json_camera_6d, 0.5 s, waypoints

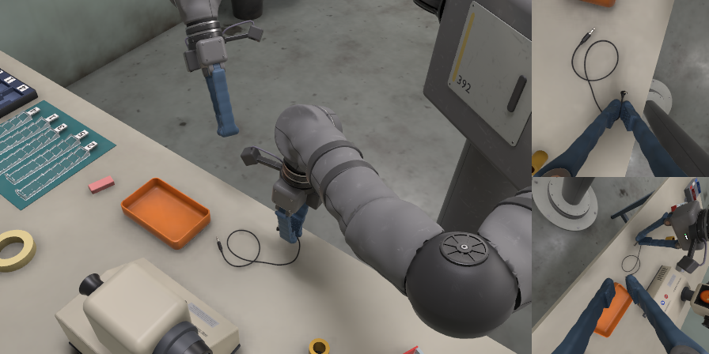R -73 -92 956, 22 95 21, 25 15 -95, 20. L 46 101 934, -7 66 75, 58 -58 57, 1. Camera 781, -1 -70 -71
{"right": {"position": [-0.073, -0.092, 0.956], "rotation": [0.942, -0.262, 0.209, 0.254, 0.153, -0.955], "gripper": 0.020}, "left": {"position": [0.046, 0.101, 0.934], "rotation": [-0.811, -0.471, 0.347, 0.581, -0.583, 0.568], "gripper": 0.001}}

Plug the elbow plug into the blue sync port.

{"right": {"position": [-0.073, -0.092, 0.956], "rotation": [0.942, -0.263, 0.209, 0.254, 0.153, -0.955], "gripper": 0.020}, "left": {"position": [0.046, 0.101, 0.934], "rotation": [-0.811, -0.472, 0.345, 0.581, -0.583, 0.567], "gripper": 0.000}}
